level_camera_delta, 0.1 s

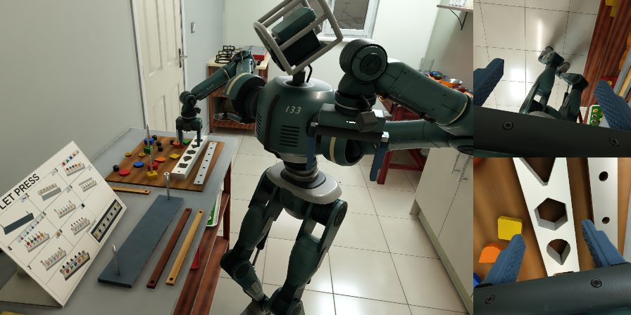R -197 653 1370, 0 100 -1, 99 0 -12, 69. L 213 316 564, 0 100 0, -96 0 29, 110. Base. Camera 740, 1 47 88, 100 -3 0

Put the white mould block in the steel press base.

R502514505500503500500 L500500500 B500500500
